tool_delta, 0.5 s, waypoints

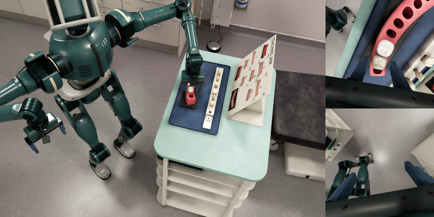R -425 1010 570, 0 100 0, -72 0 -69, 110. L 164 1211 1000, -1 100 0, 100 1 1, 49. Base. Camera 2122, 1 81 58, 100 -1 0

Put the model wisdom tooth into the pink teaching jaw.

R500500500 L509571475500500516504 B500500500
